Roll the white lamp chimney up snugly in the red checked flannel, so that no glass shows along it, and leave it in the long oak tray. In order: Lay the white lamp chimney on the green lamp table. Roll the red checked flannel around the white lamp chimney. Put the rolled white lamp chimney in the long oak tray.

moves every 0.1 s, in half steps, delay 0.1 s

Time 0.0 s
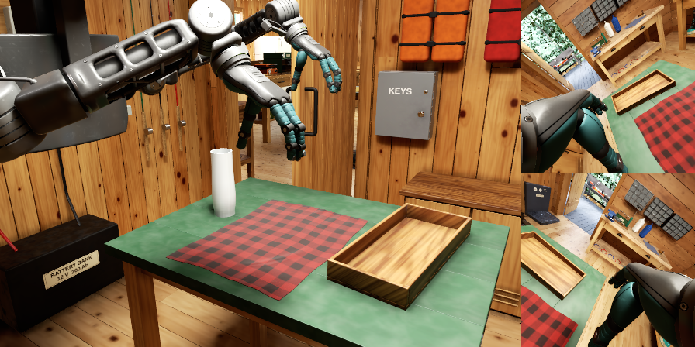C517 R501539414499600500582501443096t515488623i521606624m504606625r487607622e401522397 L534524522500600500418500558096t515512623i521394624m504394625r487393622e468495612

hold
B500503496
B500510484
B500520468
B499530453
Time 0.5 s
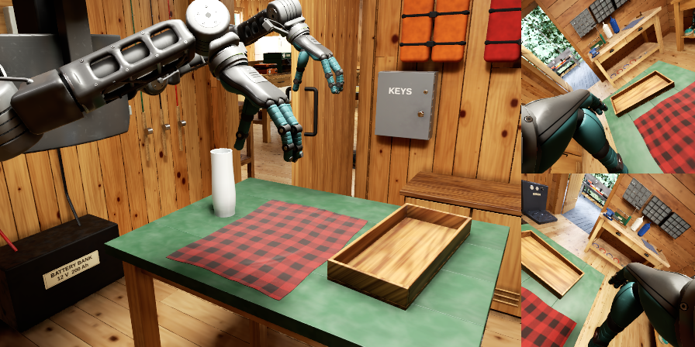C517 R500539412499600500580501440096t515488623i521606624m504606625r487607622e400522398 L536524519500600500420500560096t515512623i521394624m504394625r487393622e471495612

B498537441
B497542433
B494545430
B491545430
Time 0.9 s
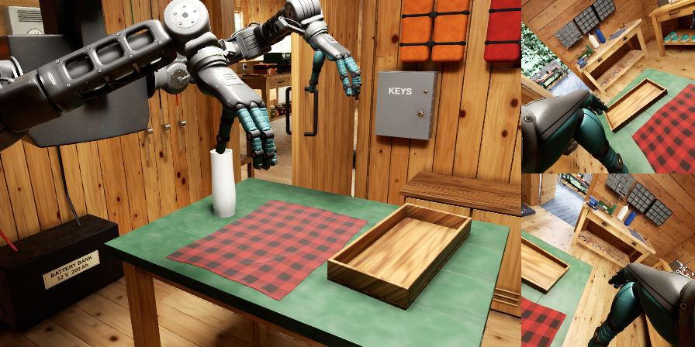C517 R489539404499600500568501427096t515488623i521606624m504606625r487607622e389522407 L544524503500600501432500574096t515512623i521394624m504394625r487393622e495495606

B490541434
B490535443
B491527454
B493518468
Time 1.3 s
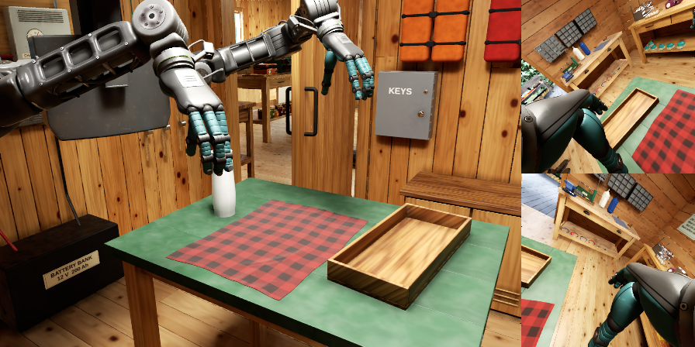C517 R475539400499600500553501415096t515488623i521606624m504606625r487607622e377522422 L547524488501600501447500585096t515512623i521394624m504394625r487393622e519495597

B496508484
B497505493
B495512491
B489524481
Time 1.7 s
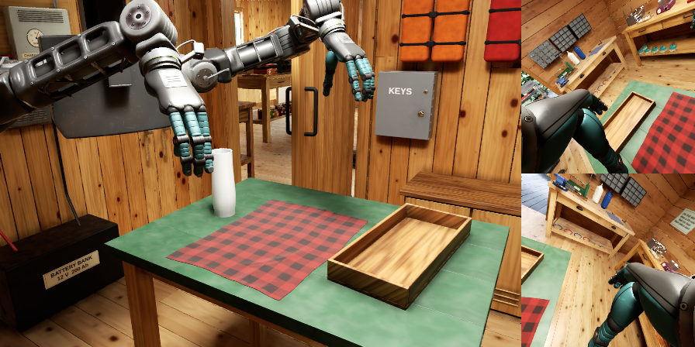C517 R470539400499600500549501413096t515488623i521606624m504606625r487607622e372522429 L546524483500600500451500587096t515512623i521394624m504394625r487393622e526495594

B482536470
B477545462
B472552456
B468555453
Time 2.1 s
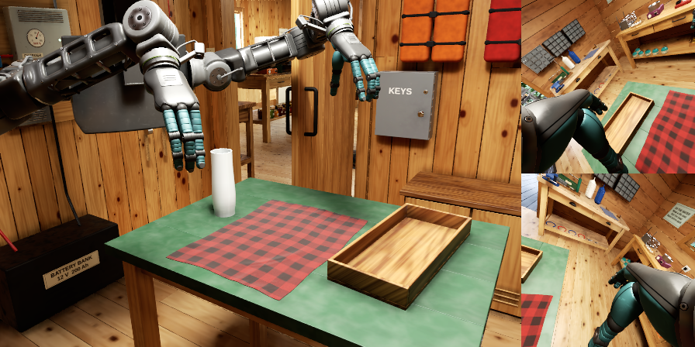C517 R467539408499600500541501409096t515488623i521606624m504606625r487607622e372522443 L550524484500600500460500592096t515512623i521394624m504394625r487393622e538495595

B466555452
B465552453
B466547456
B469540461
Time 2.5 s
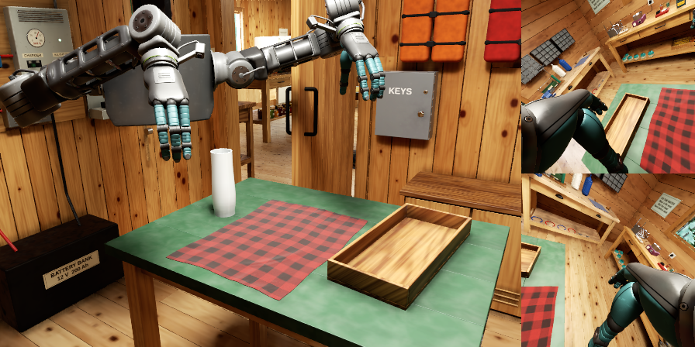C517 R461539424500600501527501404096t515488623i521606624m504606625r487607622e372522471 L555524487501600500473500596096t515512623i521394624m504394625r487393622e558495598

B474531469
B481521478
B489511487
hold
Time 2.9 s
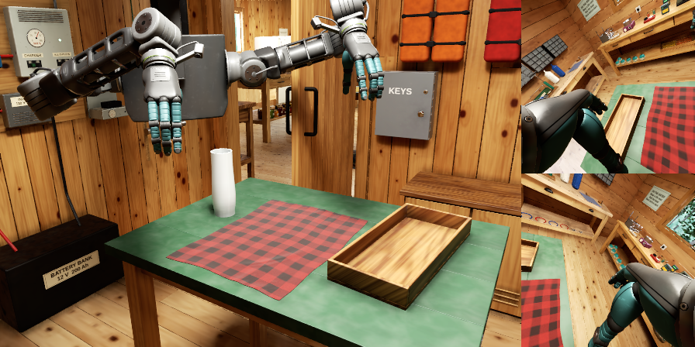C517 R456539434500600501519501402096t515488623i521606624m504606625r487607622e372522491 L555524489501600500481500598096t515512623i521394624m504394625r487393622e570495599

hold
hold
hold
hold
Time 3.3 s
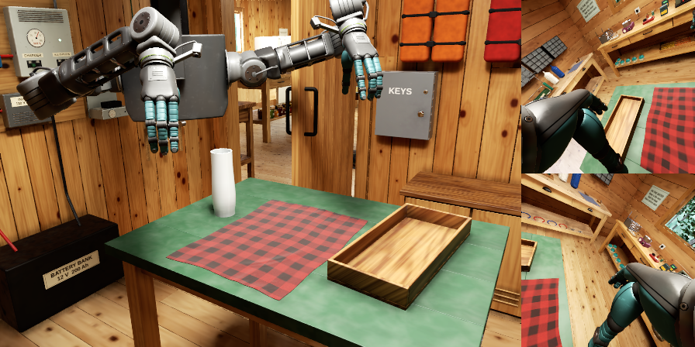C517 R456539434499600501519501402096t515488623i521606624m504606625r487607622e372522492 L555524488501600500482500598096t515512623i521394624m504394625r487393622e570495599

hold
hold
hold
Le495484504
Le492474506
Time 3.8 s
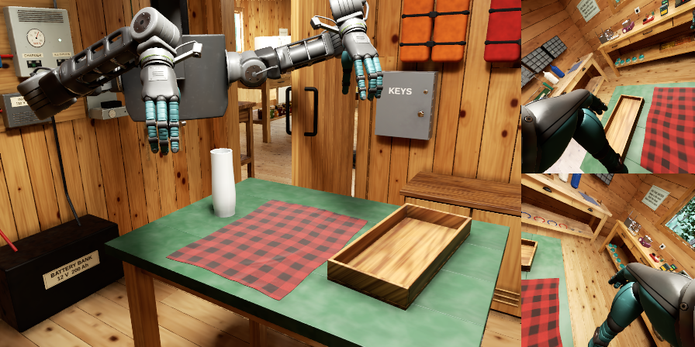C517 R456539434499600501519501402096t515488623i521606624m504606625r487607622e372522492 L555524489501600500482500598096t515512623i521394624m504394625r487393622e570495599

Le489466509
Le488466507
L498502501500500503500t500496501i500505501m500505500r500505500e489472506
L494508502499502506500
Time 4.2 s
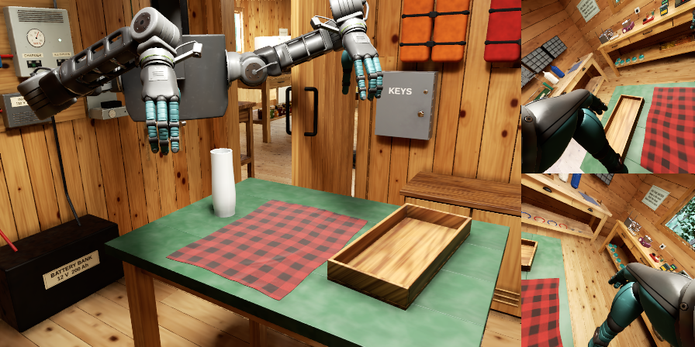C517 R456539434499600501519501402096t515488623i521606624m504606625r487607622e372522492 L555524489501600500482500598096t515512623i521394624m504394625r487393622e568488601

L485514504500502510500m500505500r500505500
L477522506501504517500t500491502i500504501m500501500
L469530509500506526500t500499500i500501500m500501500
L463538512501506533500
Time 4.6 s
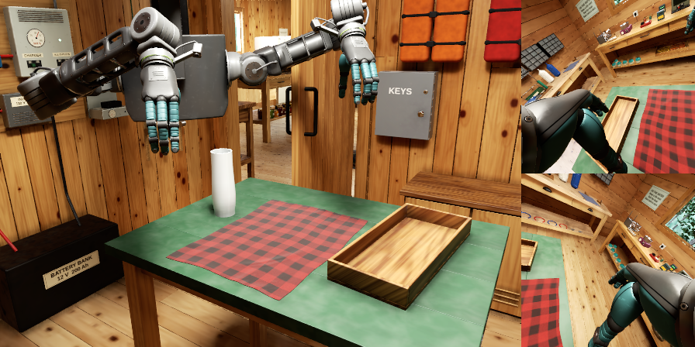C517 R456539434499600501519501402096t515488623i521606624m504606625r487607622e372522492 L552527489493600500484498599093t515507624i521400625m504399625r488399622e569490602

L459542513502506534500i500498499
L457546514502508534500i500499500
L457546514500508536500i500499500
L457546514500506536500
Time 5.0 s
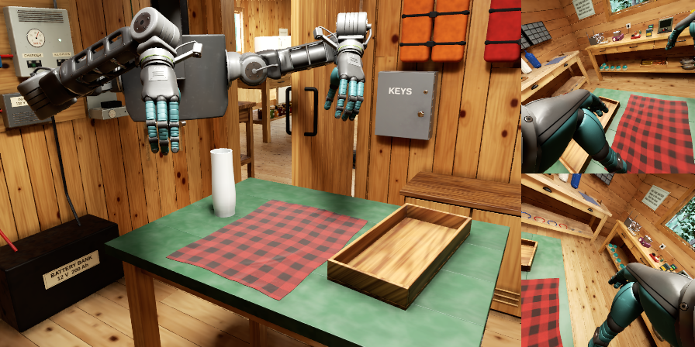C517 R456539434499600501519501402096t515488623i521606624m504606625r487607622e372522492 L542536492469595502490494599092t515507624i521400625m504399625r488399622e572503603

L457546514502506534500
L457546514503508536500
L459546513502508537500
L458546511500508536500e491574508
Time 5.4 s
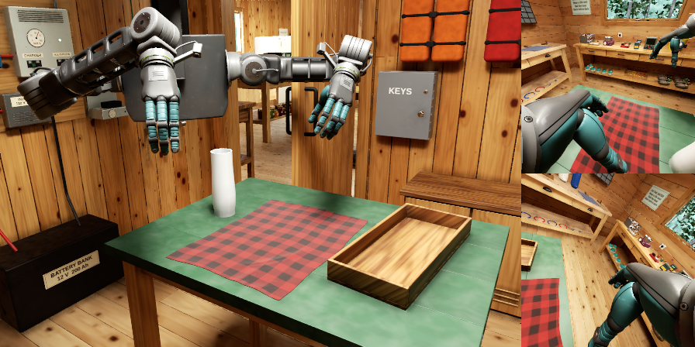C517 R456539434499600501519501402096t515488623i521606624m504606625r487607622e372522492 L532545495446584505497492600093t515507624i521399625m504399625r488399622e573521605

L456546512500508536500e488566507
L456548512502506534500
L456548512502506534500
L456548512500508536500
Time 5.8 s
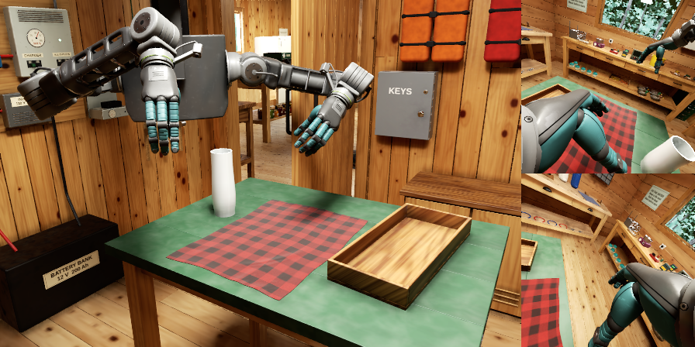C517 R456539434499600501519501402096t515488623i521606624m504606625r487607622e372522492 L522555498426566509505491600093t515507624i521399625m504399625r488399622e570536606

L456548512500508536500
L454548513500508536500
L454548513502508534500
L453548512502506534500
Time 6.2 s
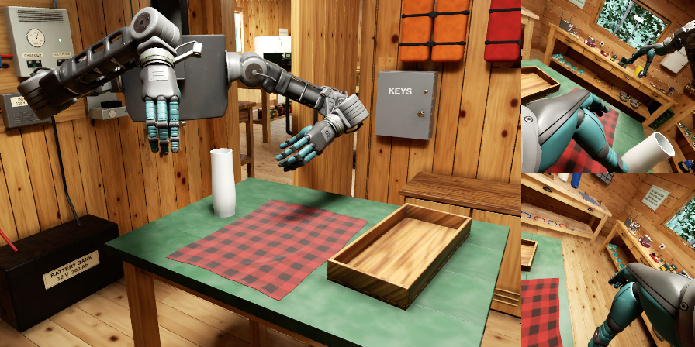C517 R456539434499600501519501402096t515488623i521606624m504606625r487607622e372522492 L512564501412545514513493599093t515507624i521399625m504399625r488399622e564552607

L455548511500506536500
L453548512500508536500
L456546512502508534500
L460542511501506530500
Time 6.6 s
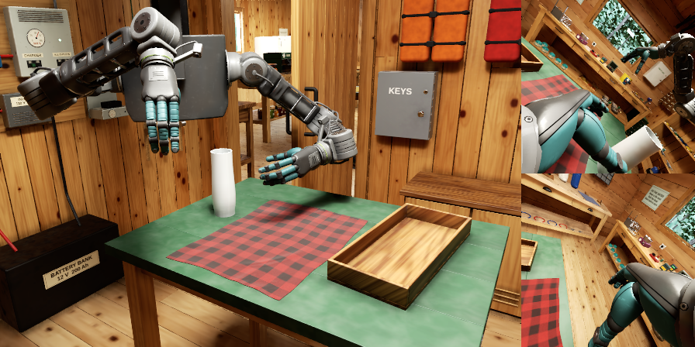C517 R456539434499600501519501402096t515488623i521606624m504606625r487607622e372522492 L501574504404520520519497598093t515507624i521399625m504399625r488399622e554567608

L468534508500504523500
L477524506500504516500
L487514503500504510500
L496506501
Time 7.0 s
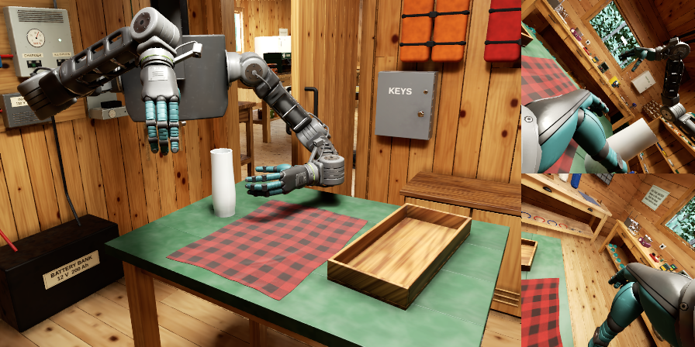C517 R456539434499600501519501402096t515488623i521606624m504606625r487607622e372522492 L494580506403502524524500597093t515507624i521400625m504399625r488399622e545576608

hold
hold
Le513488500
Le530472499
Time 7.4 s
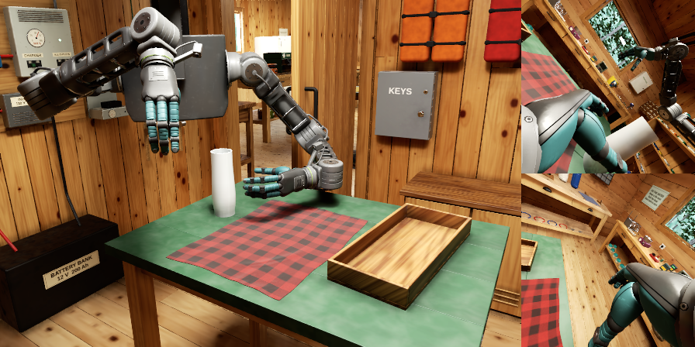C517 R456539434499600501519501402096t515488623i521606624m504606625r487607622e372522492 L493581506403500524524500597093t515507624i521399625m504399625r488399622e544577607

Le540460496
Le542458492
Le539458492
Le532464492
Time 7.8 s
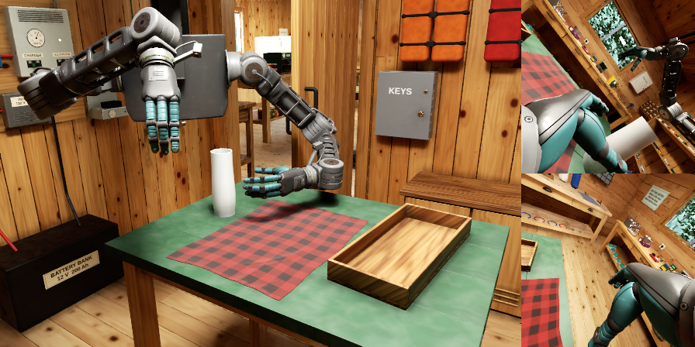C517 R456539434499600501519501402096t515488623i521606624m504606625r487607622e372522492 L493581506403500524524500597093t515507624i521399625m504399625r488399622e552570606

hold
hold
hold
L487506503501500502500
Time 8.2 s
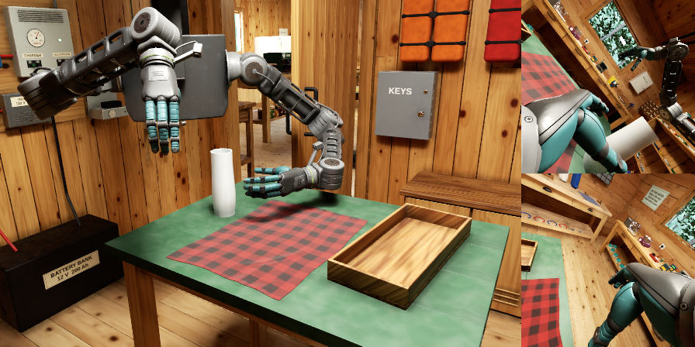C517 R456539434499600501519501402096t515488623i521606624m504606625r487607622e372522492 L493581506403500524524500597093t515507624i521399625m504399625r488399622e556565605

L475512507e479522509
L458516511e474528513
L443518515e480522511
L438516516
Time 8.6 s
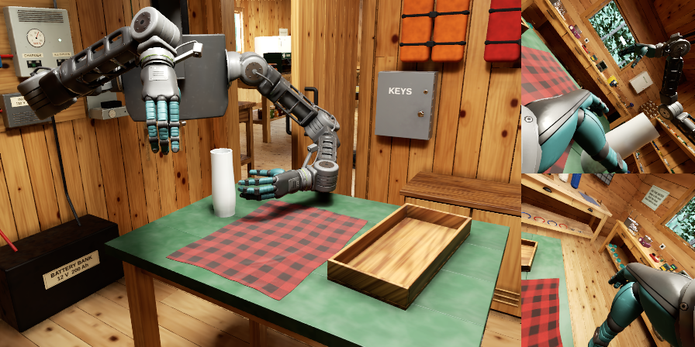C517 R456539434499600501519501402096t515488623i521606624m504606625r487607622e372521492 L488583507403500524524500597093t515507624i521399625m504399625r488399622e552569607

L442512513
L450506512
L459502510
L474502506
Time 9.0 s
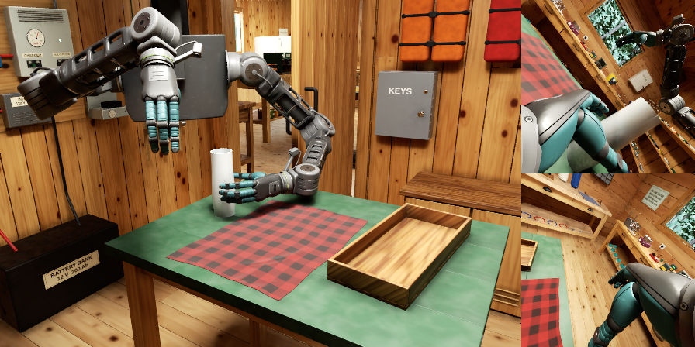C517 R456539434499600501519501402096t515488623i521606624m504606625r487607622e372522492 L476586510403499524524500597093t515507624i521399625m504399625r488399622e549572608

L485500504
L494500502
hold
L500500500
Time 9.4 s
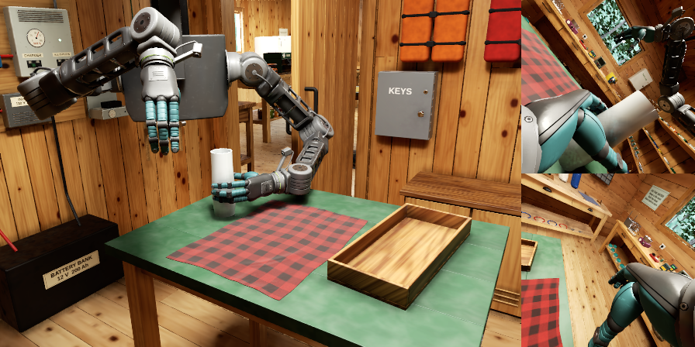C517 R456539434499600501519501402096t515488623i521606624m504606625r487607622e372522492 L472586511403500524524500597093t515507624i521399625m504399625r488399622e548573608

hold
Lt500494500i500505500m500505500r500505500
hold
Lt500494500i500505500m500505500r500505500
Lt500495500i500505500m500505500r500505500
Lt500494500i500505500m500505500r500505500
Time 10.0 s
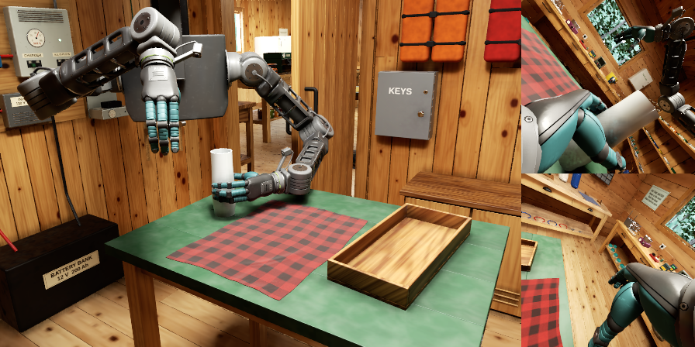C517 R456539434499600501519501402096t515488623i521606624m504606625r487607622e372522492 L472586511403500524524500597082t515501624i521405625m504404625r488404622e548573608

Lt500494500i500505500m500505500r500505500
Lt500494500i500505500m500505500r500505500
Lt500495500i500505500m500505500r500505500
Lt500495500i500505500m500505500r500505500
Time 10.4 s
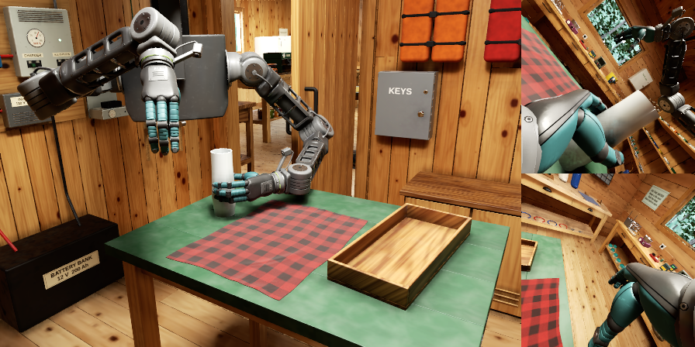C517 R456539434499600501519501402096t515488623i521606624m504606625r487607622e372522492 L472586511403500524524500597069t515495624i521411625m504410625r488410621e548573608

Lt500495500i500505500m500505500r500499500
Lt500495500i500505500m500505500r500498500
Lt500495500i500505500m499500500
Lt500496500i500502500m500501500r500501500
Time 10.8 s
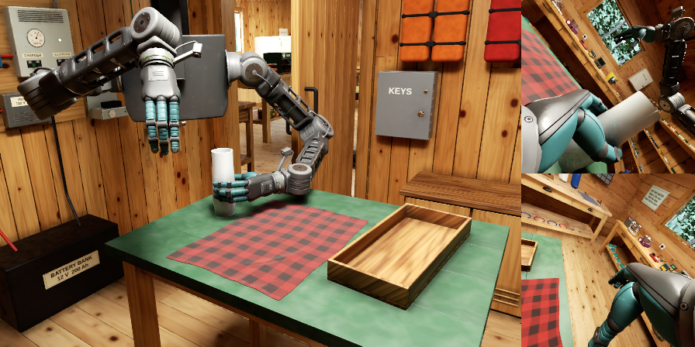C517 R456539434499600501519501402096t515488623i521606624m504606625r487607622e372522492 L472586511403500524524500597059t515490624i521416625m504415625r488411622e548573608

Lt500487499i500506499m500503499r500502500
Lt501479497i500511499m500507499r500503500
Lt501477497i500513499m500507499r500503500
Lt501477496i500515499m500509499r500503500
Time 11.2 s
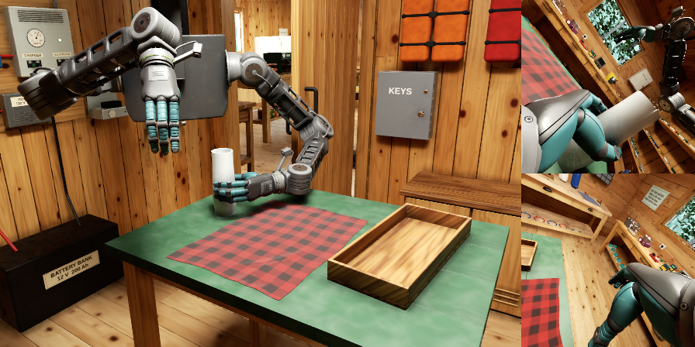C517 R456539434499600501519501402096t515488623i521606624m504606625r487607622e372522492 L472586511403500524524500597056t515487624i521417625m504415625r488412621e548573608

Lt501477496r500504500
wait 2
R501500502 L500498500
R503500510500496500500 L500490500
R507500525500492500500 L502480499
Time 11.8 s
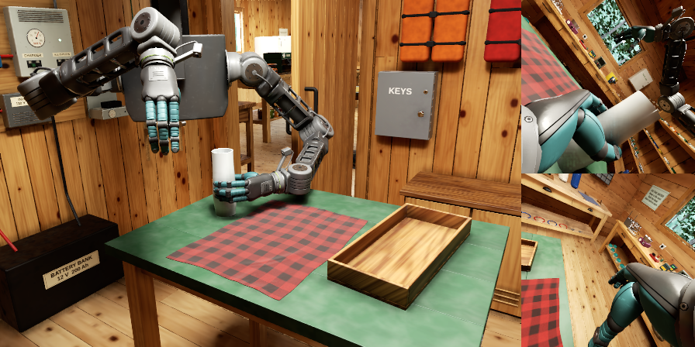C517 R456539434499600501519501402096t515488623i521606624m504606625r487607622e372522492 L472586511403500524524500597055t515487624i521418625m504416625r487414622e548573608

R512502547500488500500 L506472495498500494500
R520502566500482500500 L511468488494502487500
R525502582500476500500 L519470482491504479500
R525502592500474500500 L522476477487506474500
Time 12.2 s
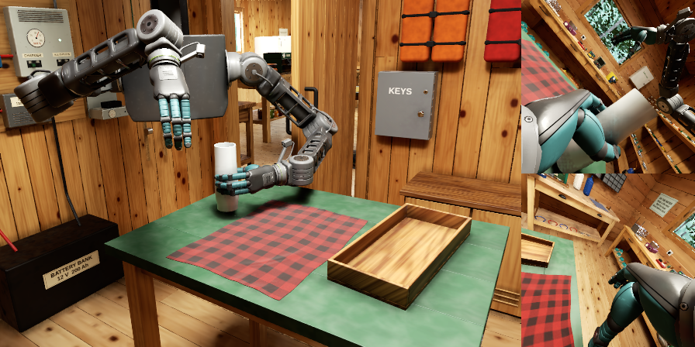C517 R458540443499600500527501404096t515488623i521606624m504606625r487607622e370523492 L473581510403505525525501597053t514486624i521419625m504417625r487414622e552570607

R528504598500472500500e497520503 L527486473486506470500
R529504600500472500500 L529492472485506468500
R529502600502472499500 L530494471484508467500
R529502600503470500500 L529494469482508465500t503478496i499513498r500503500
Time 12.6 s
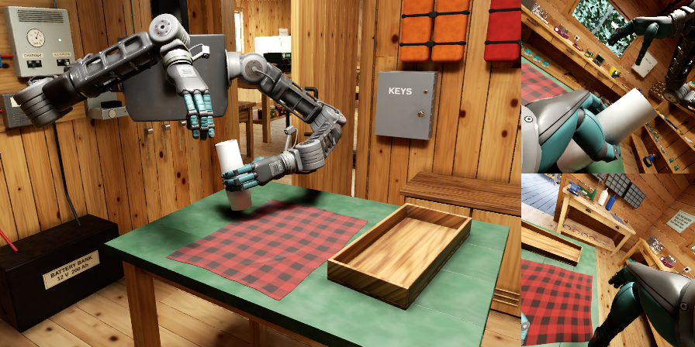C517 R465540467500600499549500413096t515488623i521606624m504606625r487607622e369527493 L480578504409531528530505595053t514486624i521419625m504417625r487414622e558563600

R528504598501470502500e517512502 L529494469484506464500e521468465
R529504600500472500500e522514502 L530496471485506466500e519468467
R530502599502472499500e525512503 L529496472484508467500
R530502599502472499500e523490500 L526496472482508465500
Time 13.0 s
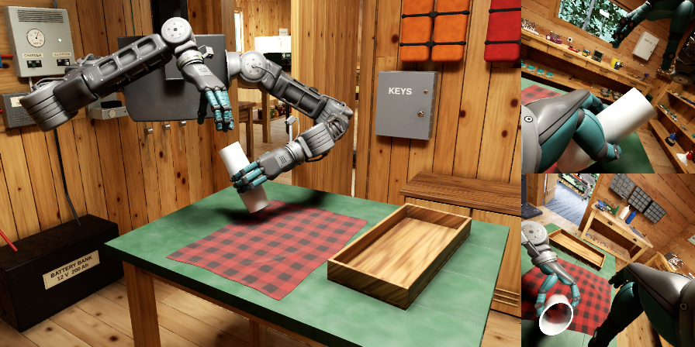C517 R471541488500600500566500425096t515488623i521606624m504606625r487607622e372529493 L486579498422556527537507593052t515486624i521419625m504418625r487415622e562557593

R528504598500472500500e522476498 L526494472482508465500
R528504598500472500500e524480498 L527494470485508466500
R529504600500472500500e538494503 L529496472485506466500
R529502597500472500500e542502505 L526496472484506467500
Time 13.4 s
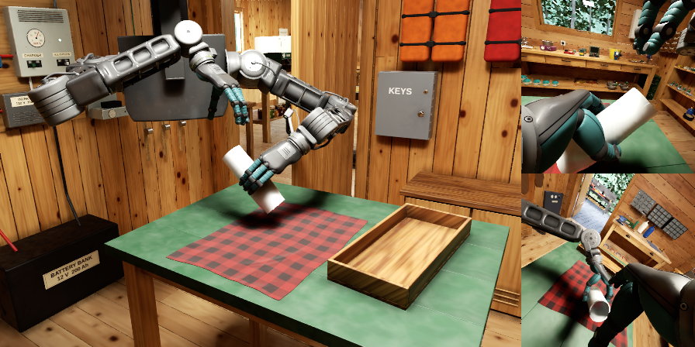C517 R477542507500600500579500438096t515488623i521606624m504606625r487607622e377526493 L492579492438574524544508589052t516486624i521419625m504418625r487415622e563553586

R524502588502474499500e542502507 L527496473482508465500
R520502573502478499500e536502507 L526498472482508465500
R514502553500484500500 L526504472484508467500
R510500535500490500500 L524512473485508466500
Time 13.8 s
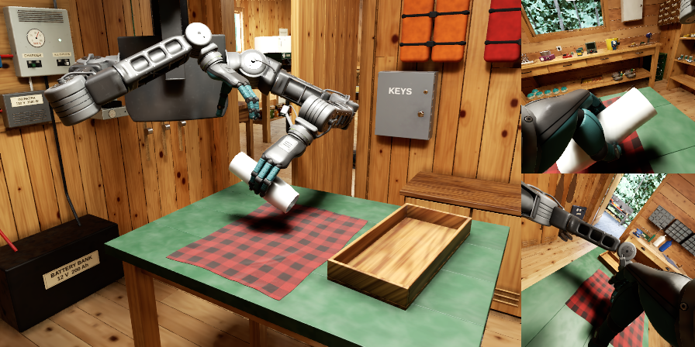C517 R483542527500600500590500456096t515488623i521606624m504606625r487607622e386526494 L499579485463592516551506586052t516486624i521419625m504418625r487415622e564551581

R505500516 L524522473484508464500
L524530473484506467500
L522530477485506471500
L519528482487506474500
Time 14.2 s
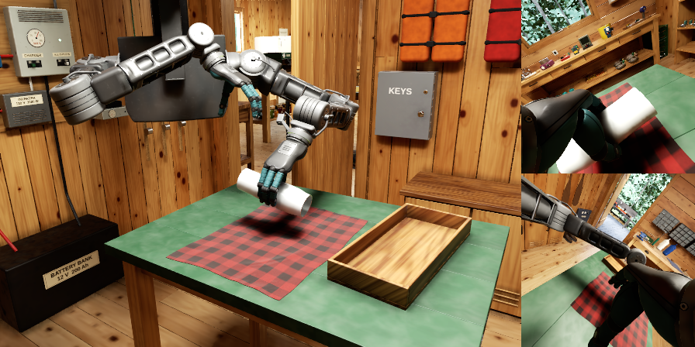C517 R484542530500600500591500458096t515488623i521606624m504606625r487607622e389525495 L506585479487599506557502582052t516486624i521419625m504418625r487415622e563550577

L514522486491504482500
R500500500 L510514490494502489500
L505506493498502494500t500478496m501506499r500503500
L502500499
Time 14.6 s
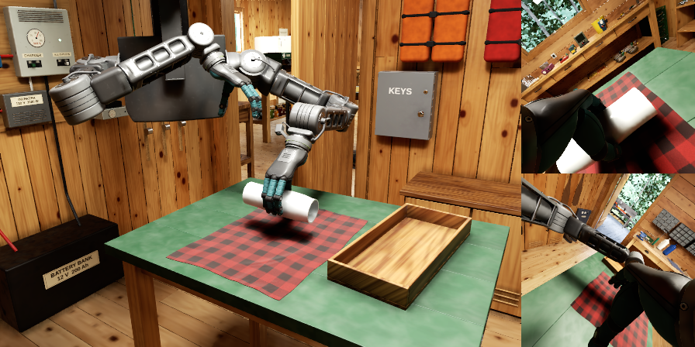C517 R484542530500600500591500458096t515488623i521606624m504606625r487607622e388526495 L509589476499600500559500581052t516486624i521419625m504418625r487415622e562551575

L500498500499500498500
hold
hold
L502508499
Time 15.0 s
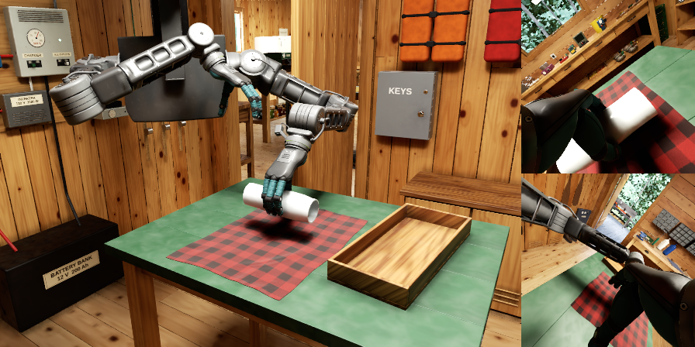C517 R484542531500600500591500458096t515488623i521606624m504606625r487607622e389526495 L509589476500600500559500580052t516486624i521419625m504418625r487416622e562551575

L503522497497502497500
L505538496496504495500
L506546495496504495500
L505544496496504495500
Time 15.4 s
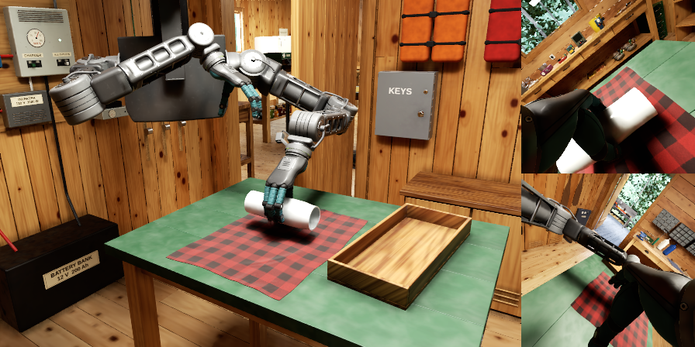C517 R484542530500600500591500458096t515488623i521606624m504606625r487607622e389526495 L510596475503600498561500579052t516486624i521419625m504418625r487416622e562552576

L503536497
L502524499499502498500
L502512499t499478496r501503500
L502504499499500498500
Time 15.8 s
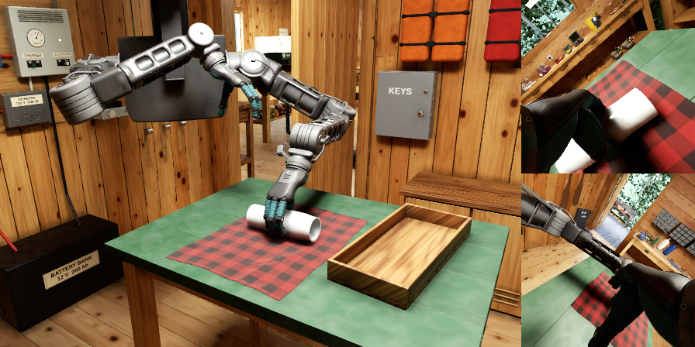C517 R484542531500600500591500458096t515488623i521606624m504606625r487607622e389526495 L510602475504600497562500578052t516486624i521419625m504418625r487416622e560555576

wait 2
Lt499483498i500509500m500505500r500502500
Lt500494500i500503500m500502500r500501500
L500500500t500501500i500499500m500499500r500499500
Lt500503500i500497500m500497500r500497500
Lt500505500i500495500m500494500r500494500
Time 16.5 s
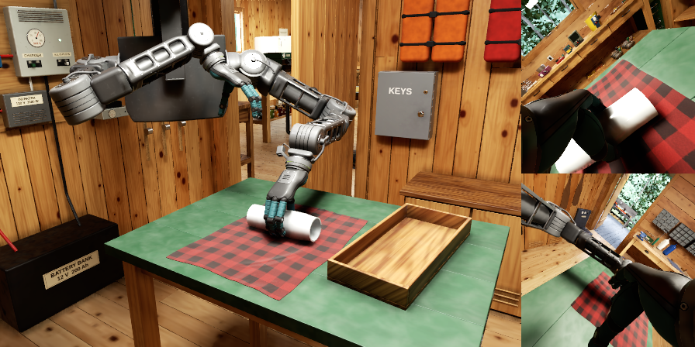C517 R484542530500600500591500458096t515488623i521606624m504606625r487607622e388526495 L511602475505600496562500578054t515487624i521419625m504418625r488416622e560555576

L501496502t500516500i500485500m500486500r500487500
L501486502501500502500t500513500i500489500m500490500r500491500
L501474502503498503500
L503448500504496505500t500502500
